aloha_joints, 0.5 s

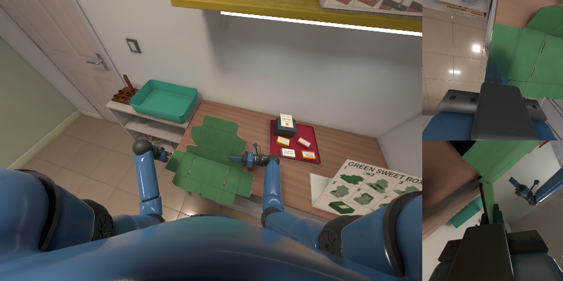R joints 14 5 75 78 -93 107, 479 -93 917, 15 97 -20, -85 23 47, 6. L joints 18 -2 115 12 -103 -29, 443 284 921, 21 -15 -97, -27 -96 9, 0. Torso joints 747. Base. Camera 101 4 1660, 55 3 -83, 5 -100 0
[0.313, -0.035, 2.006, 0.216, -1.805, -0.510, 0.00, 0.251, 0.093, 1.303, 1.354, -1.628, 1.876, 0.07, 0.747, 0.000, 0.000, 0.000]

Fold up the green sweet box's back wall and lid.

[0.313, -0.035, 2.006, 0.216, -1.805, -0.510, 0.00, 0.251, 0.093, 1.303, 1.354, -1.628, 1.875, 0.21, 0.747, 0.000, 0.000, 0.000]
